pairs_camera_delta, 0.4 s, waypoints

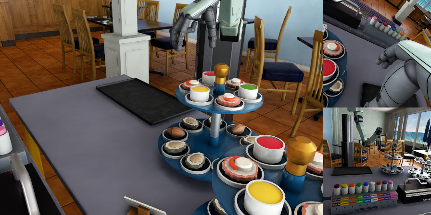R 111 -211 915, -1 91 42, -95 12 -29, 107, tips 19 -8 148, 31 118 150, 8 119 150, -14 48 79. Base. Camera 517, 1 -90 -43

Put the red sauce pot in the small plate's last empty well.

position x=-6 y=-8 z=+12 rotation rx=+0.0 ry=-1.8 rz=-0.9 grip=+8 thumb thumb_x=+0 thumb_y=-5 thumb_z=-1 index index_x=+0 index_y=+7 index_z=-1 middle middle_x=+0 middle_y=+7 middle_z=+0 ring ring_x=+0 ring_y=+0 ring_z=+0 | base forward=+0 left=+0 turn_left=+0.0
